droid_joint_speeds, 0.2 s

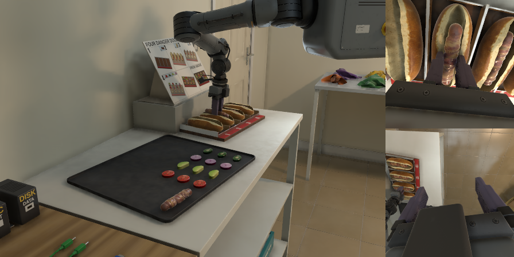R joints 160 26 -127 113 -68 56 -164, 392 -158 523, 0 0 -100, -50 -87 0, 94. L joints 73 59 -98 106 -70 -19 -7, 425 331 75, 7 5 -100, 62 -79 1, 26. Torso joints 638. Base. Camera -1075 874 529, 91 -26 -32, -28 -96 0

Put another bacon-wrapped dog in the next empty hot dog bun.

[0.00, 0.00, 0.00, 0.00, 0.00, 0.00, 0.00, 0.00, 0.00, 0.00, 0.00, 0.00, 0.00, 0.00, 0.00, 0.61, 0.000, 0.000, 0.000, 0.00]
